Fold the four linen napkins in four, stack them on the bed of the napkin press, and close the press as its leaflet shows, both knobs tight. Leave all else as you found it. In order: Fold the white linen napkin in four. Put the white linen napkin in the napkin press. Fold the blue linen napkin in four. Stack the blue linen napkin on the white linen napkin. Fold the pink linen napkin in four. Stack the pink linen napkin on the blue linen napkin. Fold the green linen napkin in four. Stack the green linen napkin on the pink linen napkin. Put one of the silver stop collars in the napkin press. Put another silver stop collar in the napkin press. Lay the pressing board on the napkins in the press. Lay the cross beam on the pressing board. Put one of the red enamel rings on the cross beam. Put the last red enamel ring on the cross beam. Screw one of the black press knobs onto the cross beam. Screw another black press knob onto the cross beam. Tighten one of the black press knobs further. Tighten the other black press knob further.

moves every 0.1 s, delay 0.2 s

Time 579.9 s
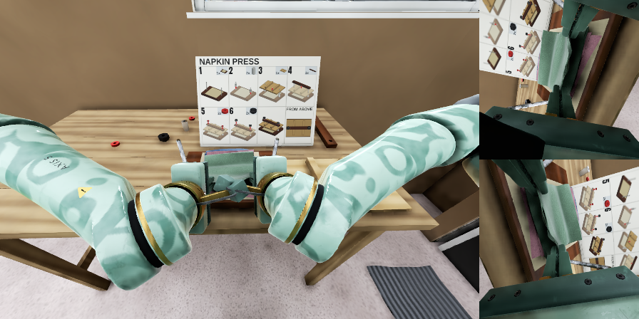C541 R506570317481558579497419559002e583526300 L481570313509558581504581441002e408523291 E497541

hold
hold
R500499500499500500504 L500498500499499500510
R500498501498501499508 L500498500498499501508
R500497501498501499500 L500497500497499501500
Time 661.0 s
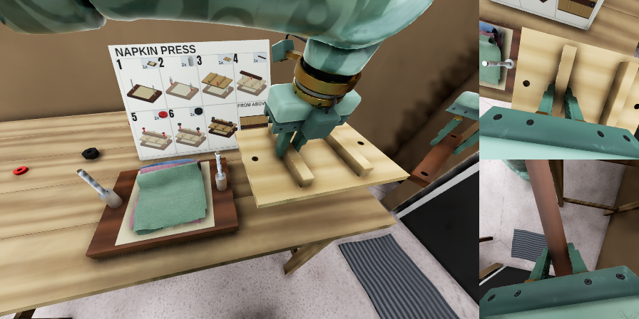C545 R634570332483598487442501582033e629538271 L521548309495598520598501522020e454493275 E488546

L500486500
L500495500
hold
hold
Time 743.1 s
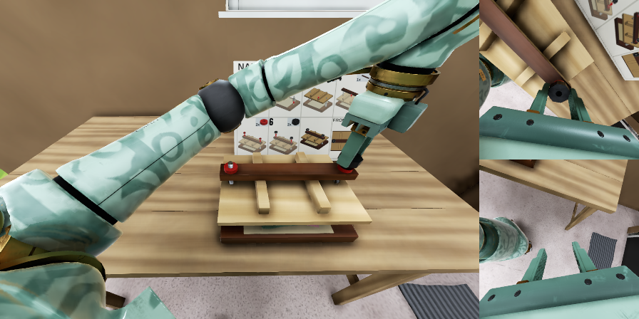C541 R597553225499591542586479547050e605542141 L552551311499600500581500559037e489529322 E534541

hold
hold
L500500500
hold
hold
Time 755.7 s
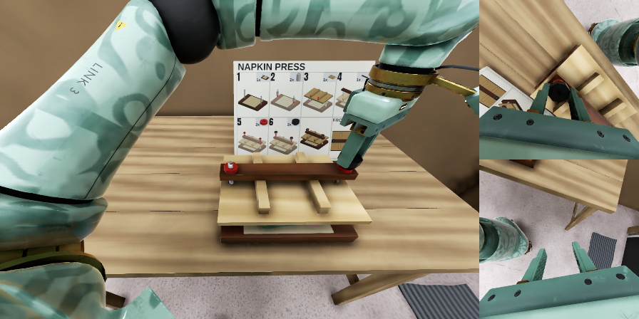C541 R597553225499591542586479547050e605542141 L553551310500600499409499458037e480500317 E534541

L500499500499539500500
L499499500500539499500
L499499500500538499500
L499499500499538500500
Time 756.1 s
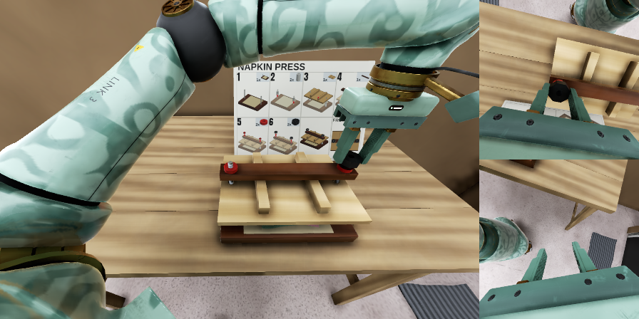C541 R597553225499591542586479547050e605542141 L553551310499600499402499517037e482507320 E534541

L499499500499538499500
L499499500499539499500
L499499500500539499500
L499499500500538499500
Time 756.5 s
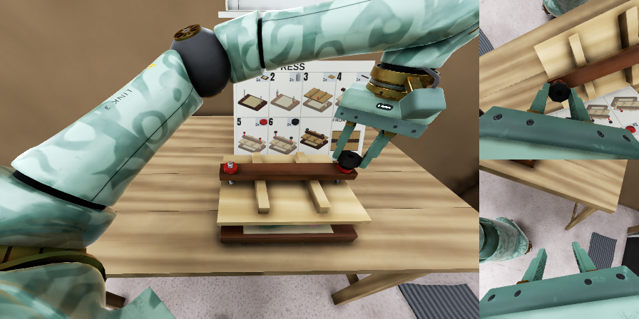C541 R597553225499591542586479547050e605542141 L552551310498600499428499569037e483514322 E534541

L499499500499539500500
L499499500499539500500
L500499499499539499500
L500499499500538499500
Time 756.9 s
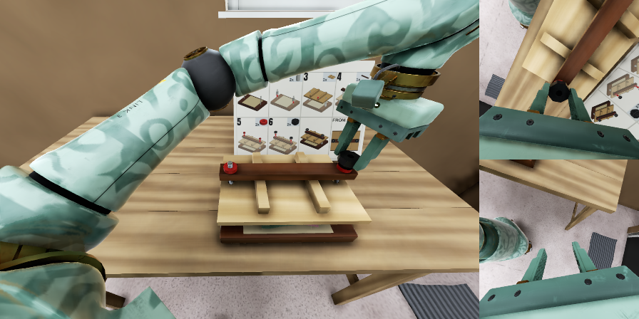C541 R597553225499591542586479547050e605542141 L552551311498600500480500598037e485520322 E534541

L499499499500538499500
L499499499499538500500
L499499499499538500500
L499499499499539500500
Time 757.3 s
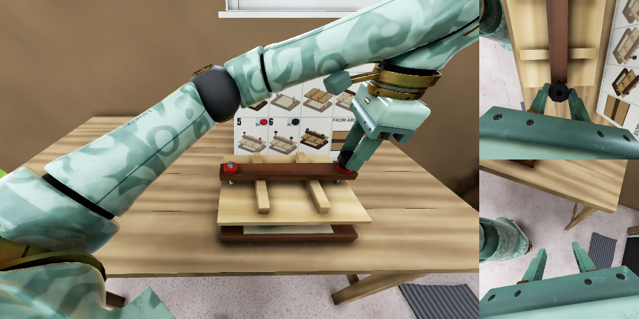C541 R597553225499591542586479547050e605542141 L552551311499600501531499595037e487524323 E534541

L499499499499535500500
L499499499499520499500
hold
L499499499500500500500
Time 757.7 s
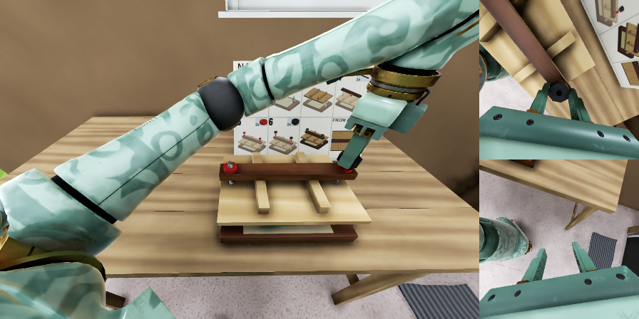C541 R597553225499591542586479547050e605542141 L552551311499600501578500563037e489528322 E534541

hold
L499499499500500500519
hold
hold
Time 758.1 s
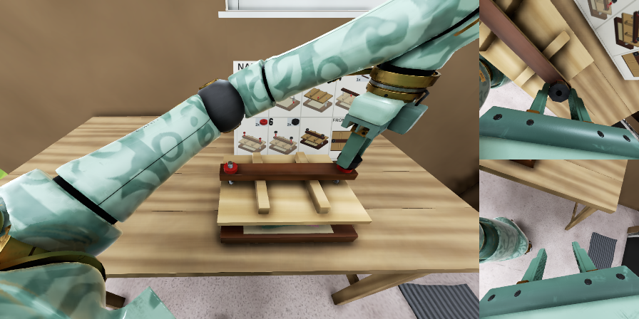C541 R597553225499591542586479547050e605542141 L552551311499600501581500558039e489529322 E534541

hold
hold
L500499500500494500500
L500499500500473500500
L499500500500452500500
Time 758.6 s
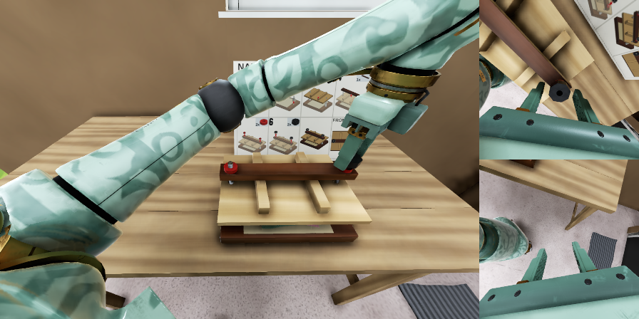C541 R597553225499591542586479547050e605542141 L552551310499600501581500559056e489528322 E534541

L499500500501443500500
L499499500501441500500
L500499499500442500500
L500499499500443500500
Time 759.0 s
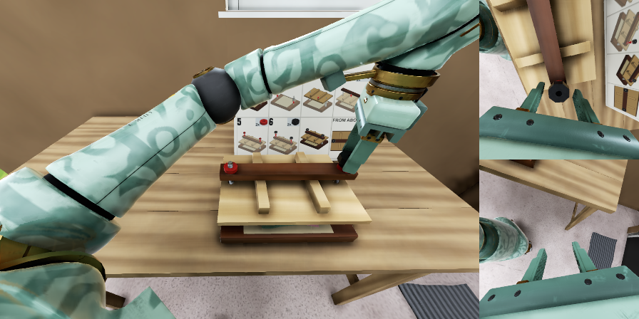C541 R597553225499591542586479547050e605542141 L552551311498600501521499598056e486520322 E534541

L499499500500442500500
L499499500500442500500
L499499499500442500500
L500499499501443500500
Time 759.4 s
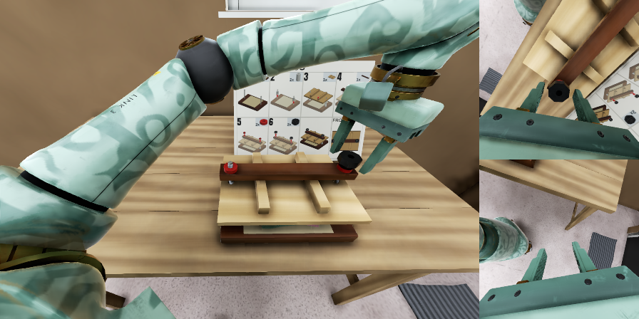C541 R597553225499591542586479547050e605542141 L552551311498600499437499577056e483511321 E534541

L500499499501443501500
L500499499500442501500
L500499499500442500500
L499499499500448500500
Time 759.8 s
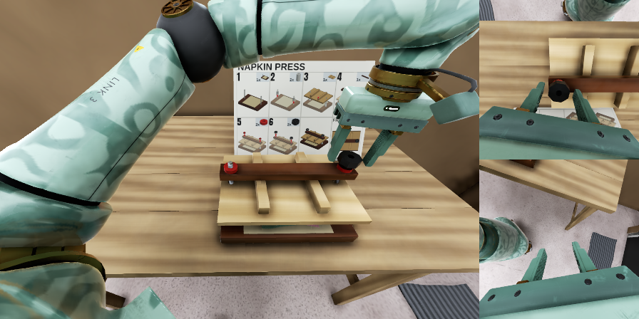C541 R597553225499591542586479547050e605542141 L553551311499600499400499499056e481502317 E534541

L499499499500469500500
hold
hold
hold
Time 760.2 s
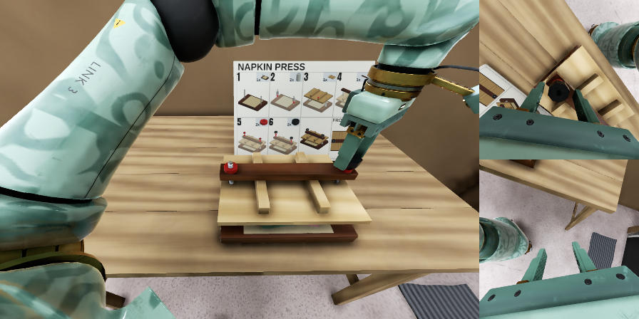C541 R597553225499591542586479547050e605542141 L553551310500600498418499442056e480497315 E534541

hold
L499499500500500500497
hold
L500500500500500500497
hold
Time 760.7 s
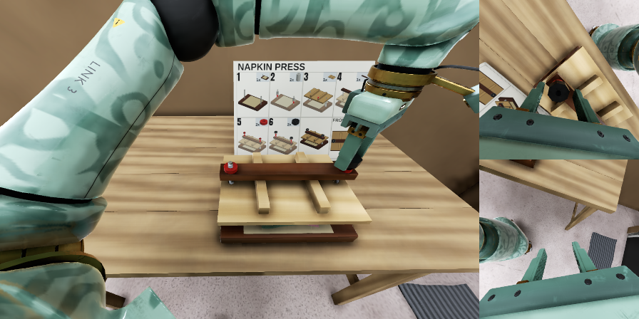C541 R597553225499591542586479547050e605542141 L553551310500600498419499442052e480497315 E534541

L500500499500500500497
L499499499
L499499499500500500497
hold
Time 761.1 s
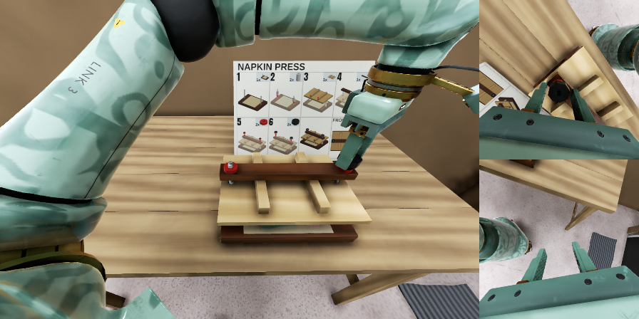C541 R597553225499591542586479547050e605542141 L553551310500600498419499442046e480497315 E534541

L500499500500500500497
hold
L499500500501500500497
hold
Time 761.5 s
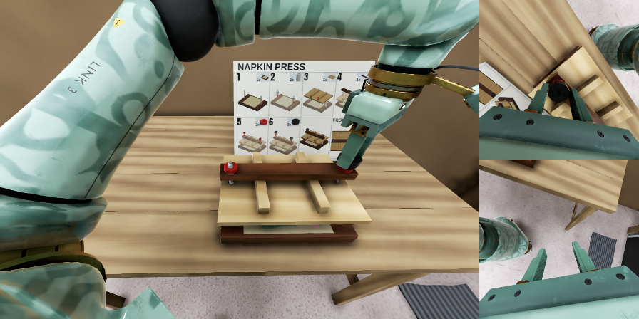C541 R597553225499591542586479547050e605542141 L553551310500600498419499442040e480497315 E534541

L499500499500500500497
hold
L499499499500500500497
hold
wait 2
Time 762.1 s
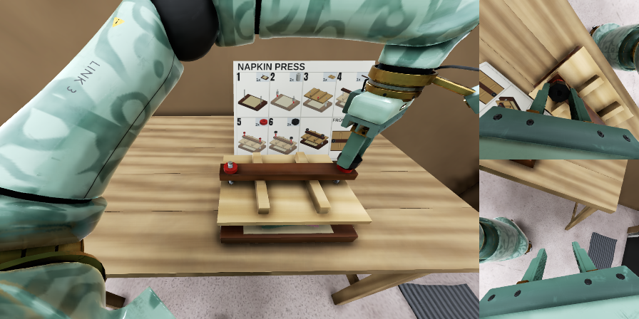C541 R597553225499591542586479547050e605542141 L553551310500600499419500442037e480497315 E534541

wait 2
L499499499500504500500
L499499499500518500500
L499499499499531500500
L500499500499536500500
L500499500500536500500
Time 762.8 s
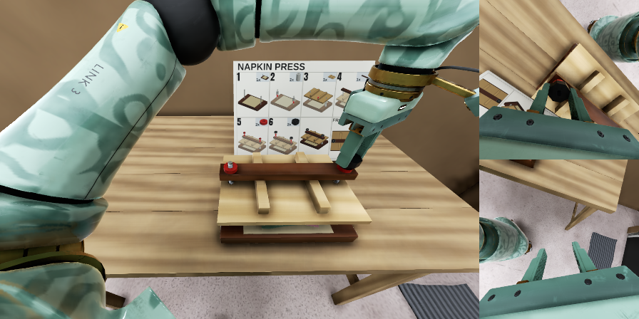C541 R597553225499591542586479547050e605542141 L553551310500600499407499464037e480500317 E534541

L499499500500536500500
L499499500500536500500
L499499500500537499500
L499499500499537499500
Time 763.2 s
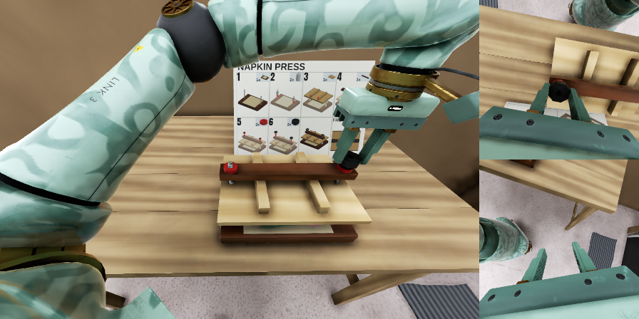C541 R597553225499591542586479547050e605542141 L552551310499600499401499513037e481505319 E534541

L499499500499536500500
L499499500500536500500
L499499500500537499500
L499499500499537499500
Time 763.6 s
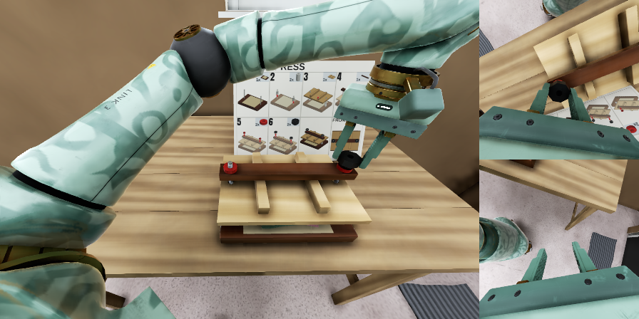C541 R597553225499591542586479547050e605542141 L552551310498600500428499569037e483513321 E534541

L499499500499536500500
L499499499500536500500
L500499499500536499500
L500499499499536499500
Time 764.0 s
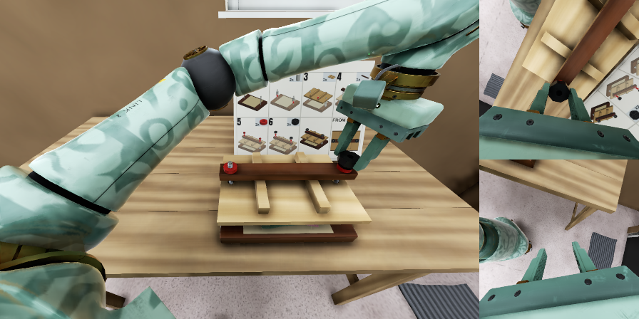C541 R597553225499591542586479547050e605542141 L552551310498600500477499597037e485519322 E534541

L499499499499537500500
L499499500500533500500
L499499499500519499500
hold
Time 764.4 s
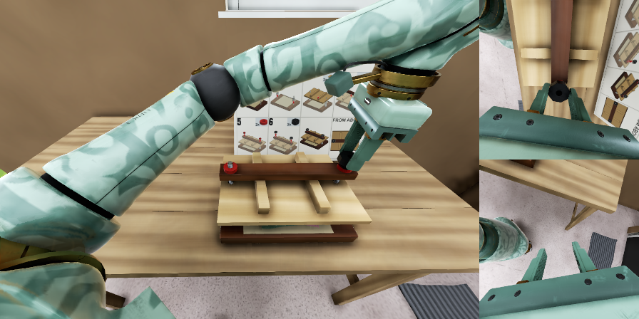C541 R597553225499591542586479547050e605542141 L552551311498600501531500595037e487524323 E534541

hold
L499499499500500500519
hold
hold
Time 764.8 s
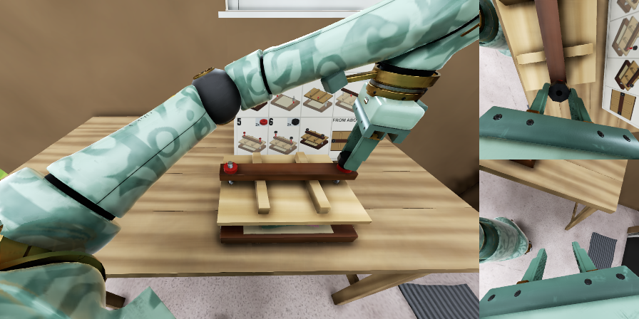C541 R597553225499591542586479547050e605542141 L552551310499600501535499594037e487525323 E534541

hold
L500500500
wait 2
L500499499500500500497
hold
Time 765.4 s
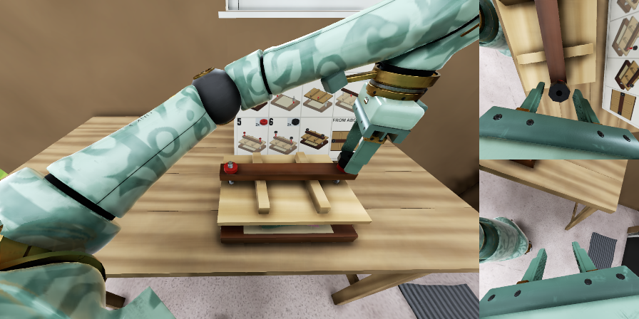C541 R597553225499591542586479547050e605542141 L552551311499600501535499593056e487525323 E534541

L499499500500500500497
hold
L499500500500500500497
hold
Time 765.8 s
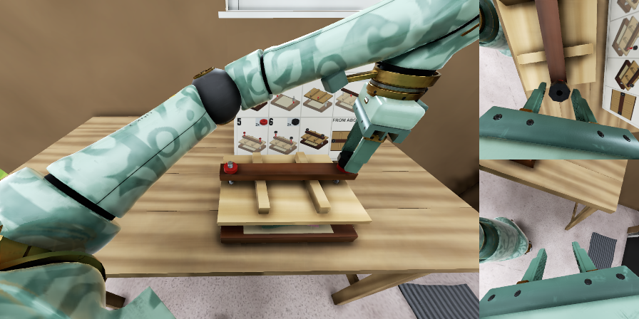C541 R597553225499591542586479547050e605542141 L552551311499600501535500593050e487524323 E534541

L500499499500500500497
hold
L500499500500500500497
hold
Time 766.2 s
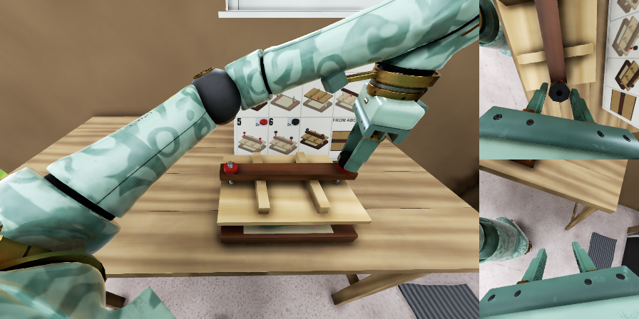C541 R597553225499591542586479547050e605542141 L552551310499600501536500593044e487524323 E534541

L499500499500500500497
hold
L499499500500500500497
hold
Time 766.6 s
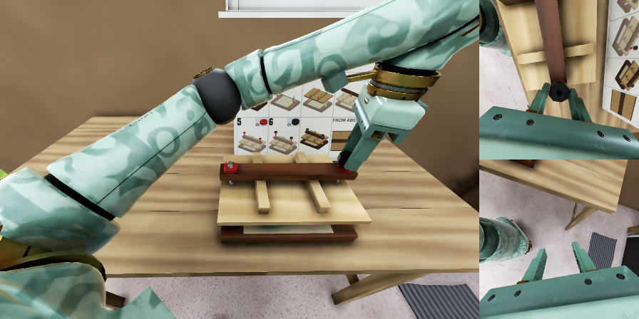C541 R597553225499591542586479547050e605542141 L552551310499600501535500594038e487524323 E534541

L499499499500500500497
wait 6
L500499499500501500500
L500499499500507500500
L500499500500513500500
L499499500500515500500
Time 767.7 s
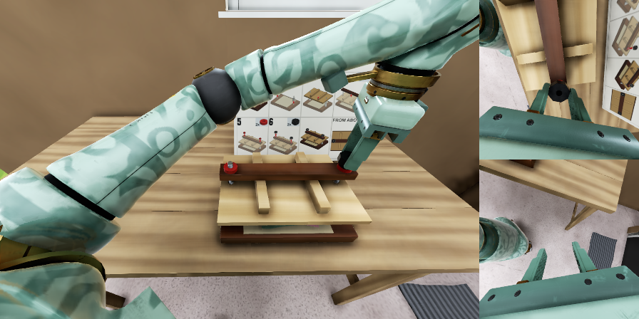C541 R597553225499591542586479547050e605542141 L552551310499600501537500593036e487525322 E534541

L499499499500515500500
L500499499499515500500
L500499499499515500500
L499499500500515500500
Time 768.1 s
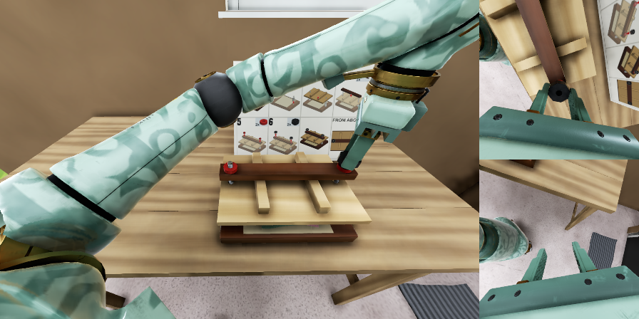C541 R597553225499591542586479547050e605542141 L552551310499600501557500582037e488526322 E534541

L499499500500515500500
L499499500500515500500
L499499500500515500500
L499499500499515500500
